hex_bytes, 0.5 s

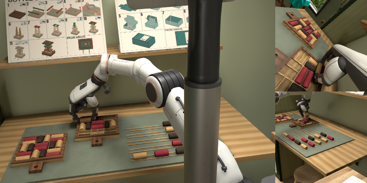R -273 573 1168, -2 97 24, -99 0 -10, 29, tips 21 32 176, 22 100 178, 9 64 89, -14 61 80, -31 60 72. Base. Camera 629, -2 36 93, 100 6 0

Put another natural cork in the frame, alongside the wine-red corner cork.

81580E843800800800E547FC7A98137F585A813800800800800800800800800800800800800
